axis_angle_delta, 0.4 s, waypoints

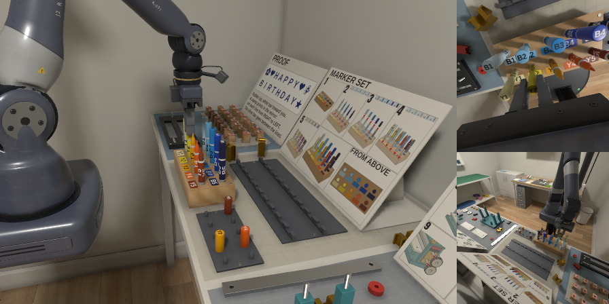R 398 175 134, 0 -1 -100, 0 -100 1, 16. Base. Camera 247 -653 441, 27 87 -41, 96 -29 2

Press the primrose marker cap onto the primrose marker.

position: 0.0 0.0 0.0; rotation: 0.71 0.69 0.14 0.5; gripper: 3.2
base: 0.0 0.0 0.0
